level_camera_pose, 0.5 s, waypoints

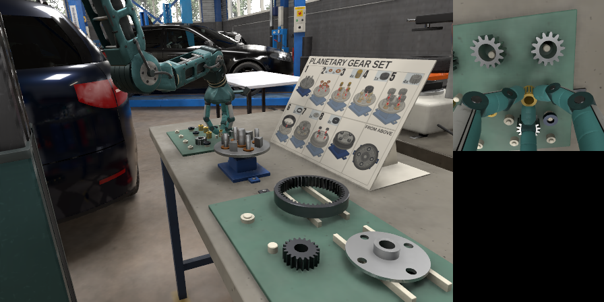R -31 277 1027, 0 100 0, -29 0 -96, 14, tips 0 -14 152, 14 8 152, -14 8 152. Base. Camera 318, -2 32 95, 100 5 0
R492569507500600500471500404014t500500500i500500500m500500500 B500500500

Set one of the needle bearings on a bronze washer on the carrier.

R497548488500600500471500404001t500512494i485491491m515491491
